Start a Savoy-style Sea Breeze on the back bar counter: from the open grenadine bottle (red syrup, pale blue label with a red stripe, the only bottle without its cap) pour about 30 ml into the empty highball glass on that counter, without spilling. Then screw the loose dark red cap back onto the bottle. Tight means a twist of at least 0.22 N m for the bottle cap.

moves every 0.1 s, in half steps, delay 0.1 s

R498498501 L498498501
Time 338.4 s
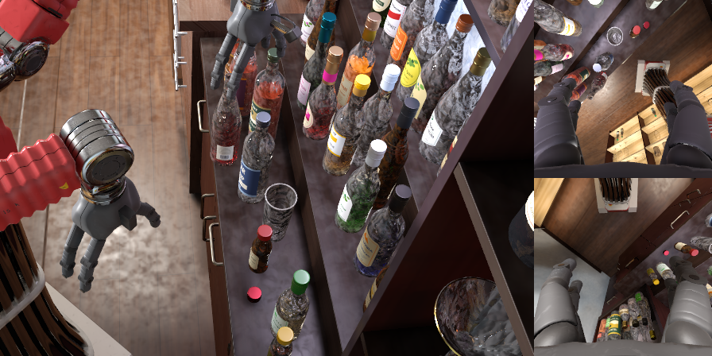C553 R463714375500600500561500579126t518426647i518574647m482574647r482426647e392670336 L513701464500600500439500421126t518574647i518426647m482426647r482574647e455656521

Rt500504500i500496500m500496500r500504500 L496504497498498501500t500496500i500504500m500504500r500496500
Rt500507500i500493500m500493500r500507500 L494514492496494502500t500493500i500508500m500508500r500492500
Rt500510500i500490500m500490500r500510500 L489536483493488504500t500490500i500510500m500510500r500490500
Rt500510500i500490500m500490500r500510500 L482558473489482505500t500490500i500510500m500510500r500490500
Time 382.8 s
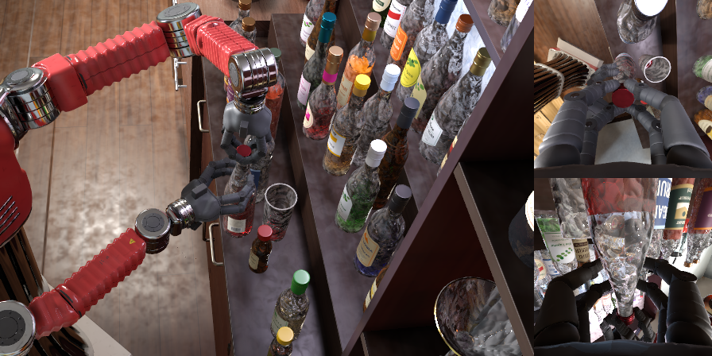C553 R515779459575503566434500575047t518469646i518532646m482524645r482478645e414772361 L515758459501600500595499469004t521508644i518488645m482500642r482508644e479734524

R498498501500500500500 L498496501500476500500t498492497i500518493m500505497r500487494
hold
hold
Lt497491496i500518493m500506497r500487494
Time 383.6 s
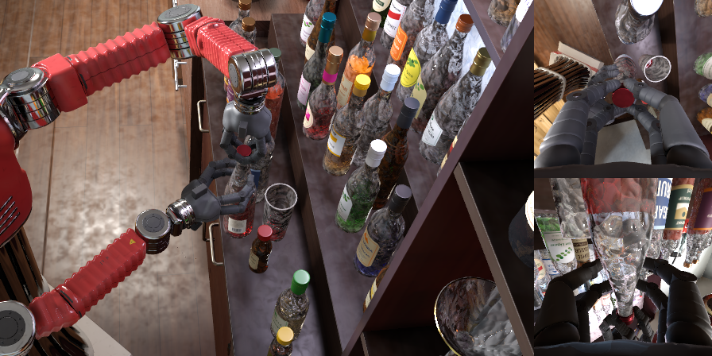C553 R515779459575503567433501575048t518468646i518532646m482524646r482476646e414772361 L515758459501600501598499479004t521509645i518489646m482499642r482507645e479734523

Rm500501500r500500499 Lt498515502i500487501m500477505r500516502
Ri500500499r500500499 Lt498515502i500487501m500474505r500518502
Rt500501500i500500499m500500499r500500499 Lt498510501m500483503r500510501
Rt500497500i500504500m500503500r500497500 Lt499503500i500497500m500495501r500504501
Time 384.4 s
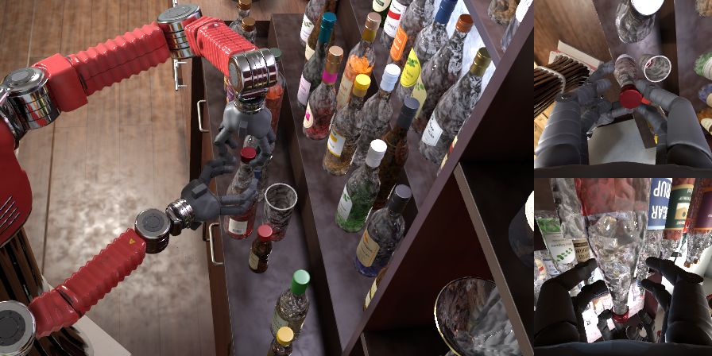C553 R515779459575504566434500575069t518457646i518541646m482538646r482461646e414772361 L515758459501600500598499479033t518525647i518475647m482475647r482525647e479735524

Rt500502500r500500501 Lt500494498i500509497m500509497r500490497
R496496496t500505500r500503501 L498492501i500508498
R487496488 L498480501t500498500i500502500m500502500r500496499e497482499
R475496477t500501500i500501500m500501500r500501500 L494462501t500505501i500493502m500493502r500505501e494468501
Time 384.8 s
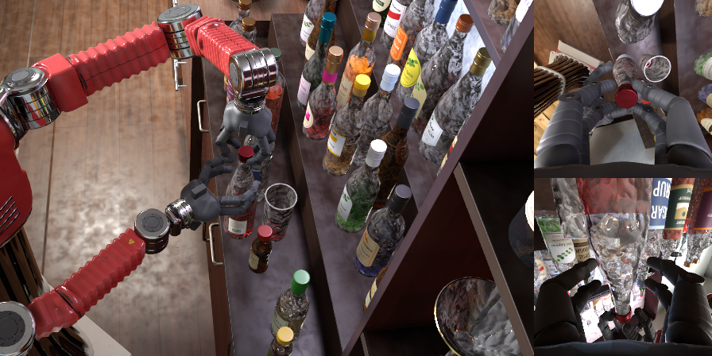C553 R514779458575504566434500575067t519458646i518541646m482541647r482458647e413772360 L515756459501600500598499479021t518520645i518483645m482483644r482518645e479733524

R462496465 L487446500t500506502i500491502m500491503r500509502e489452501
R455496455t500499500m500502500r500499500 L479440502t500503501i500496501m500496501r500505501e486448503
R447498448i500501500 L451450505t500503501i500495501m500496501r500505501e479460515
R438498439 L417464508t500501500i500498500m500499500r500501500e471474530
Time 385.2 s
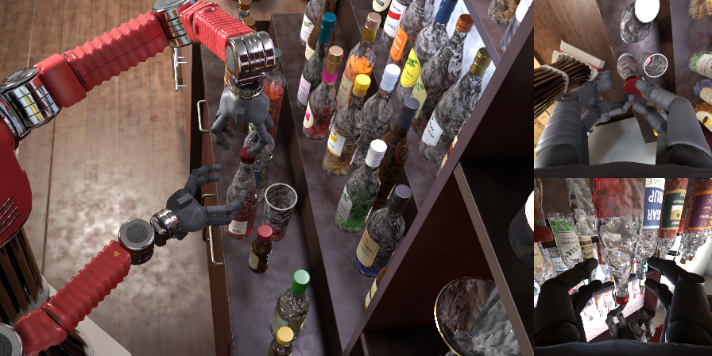C553 R507779451575504566434500575068t519458646i518542646m482542647r482458647e411773351 L512747459501600500598499479033t519525647i518476646m482476647r482524646e477726524

R435498437t500499500i500502500m500502500r500499500 L395478510t500504500i500495500m500495500r500504500e467486537
R439496441r500499500 L396484507t500500499i500499500m500499500r500501500e471492532
R454498454i500501500 L420490505t500503500i500497500m500496500r500503500e479494522
R471498470 L448492504t500503500i500497500m500497500r500503500e487496513
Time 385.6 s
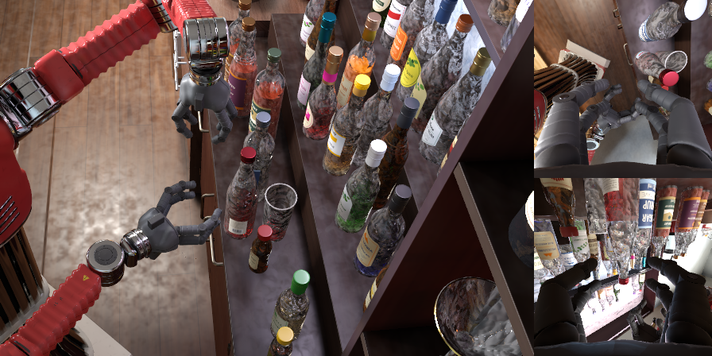C553 R494779438575504566434500575070t519457646i518544646m482544647r482457647e402773335 L492743461502600500598498479039t519527646i518472647m482473647r482527647e471722530

R484498486 L472496503
hold
Lm500499500
hold
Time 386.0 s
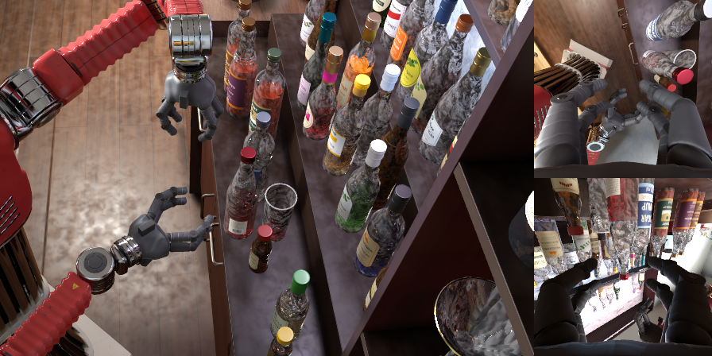C553 R491779435575504566434500575071t519457646i518544646m482544647r482457647e399773330 L487742461501600500598499479045t519530647i518470647m482470647r482530647e469721532

L498496501
hold
hold
hold
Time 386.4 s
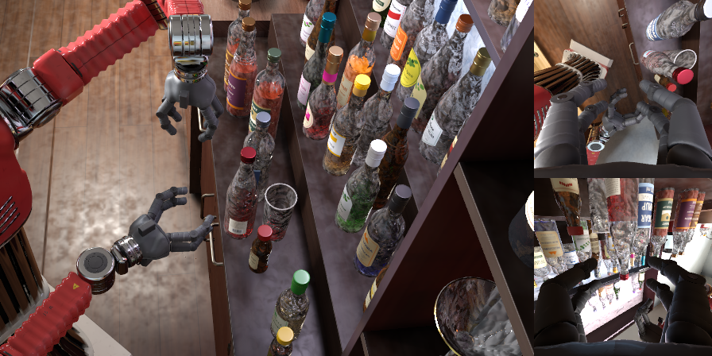C553 R491779435575503566434500575071t519457646i518544646m482544647r482457647e399773330 L487742462501600500598499479045t519530647i518470647m482470647r482530647e469721532

hold
hold
hold
hold
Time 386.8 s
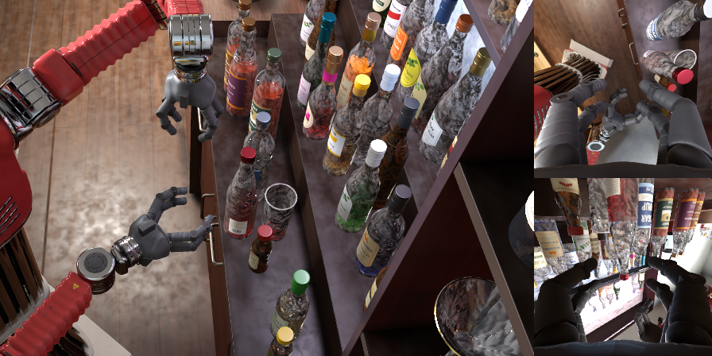C553 R491779435575504566434500575071t519457646i518544646m482544647r482457647e399773330 L487742462501600500598499479045t519530647i518470647m482470647r482530647e469721532

hold
hold
hold
hold
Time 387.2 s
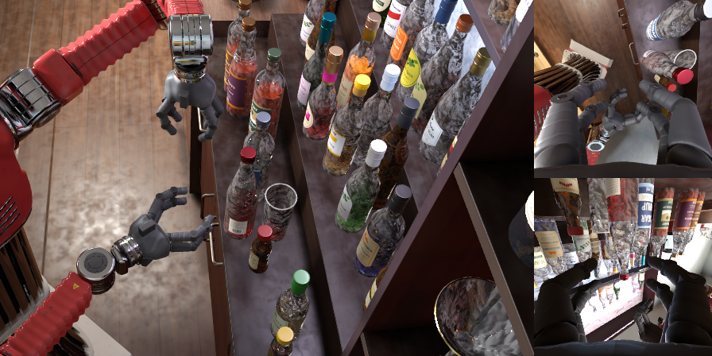C553 R491779435575504566434500575071t519457646i518544646m482544647r482457647e399773330 L487742461501600500598499479045t519530647i518470647m482470647r482530647e469721532

hold
hold
hold
hold
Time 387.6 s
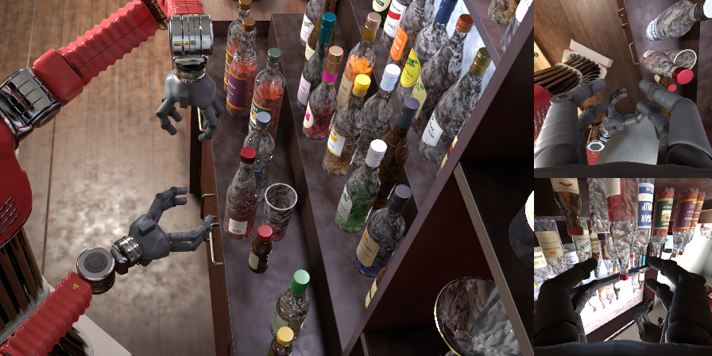C553 R491779435575504566434500575071t519457646i518544646m482544647r482457647e399773330 L487742461501600500598499479045t519530647i518470647m482470647r482530647e469721532

done
